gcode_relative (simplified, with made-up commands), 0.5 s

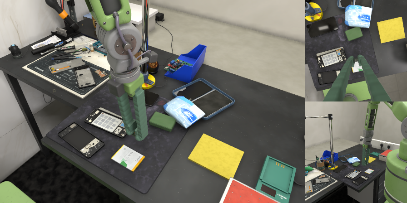R 552 -196 843, 11 -3 -99, -9 -100 2, 15. Camera 169 -486 1387, 63 39 -67, 54 -84 2

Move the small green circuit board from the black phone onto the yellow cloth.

G91 G1 X51.6 Y-106.0 Z2.7 A0.7 B-0.3 C0.0 S14.4
